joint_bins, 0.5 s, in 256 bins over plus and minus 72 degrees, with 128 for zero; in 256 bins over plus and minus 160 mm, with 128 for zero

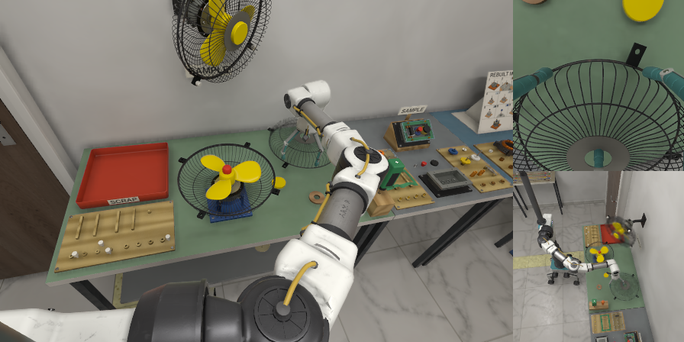R joints 84 42 -85 57 80 -79 -24, 746 -452 876, 12 -4 -99, 76 65 7, 143, tips 0 -76 201, 66 36 201, -71 41 200. Torso joints 348. Base. Camera -39 -154 1601, 69 -10 -72, -9 -99 6

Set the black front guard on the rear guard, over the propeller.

135 147 134 173 131 111 147 187 128 128 128 128 129 128 128 128 128 128 128 128 128
